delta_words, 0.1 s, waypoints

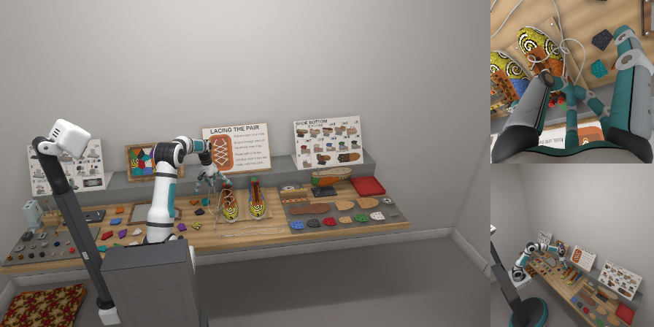R -235 1024 1436, 8 100 1, -27 1 96, 0, tips 0 -7 135, 92 -30 144, 6 3 137, -5 5 137, -101 -33 140. Base. Camera 1203, -3 53 85, 100 5 0

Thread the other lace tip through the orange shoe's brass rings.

R right 8 up 6 away 13 ccw 1 tipright 1t500507494i500500500m493495494r505495495l500500499 B500500500
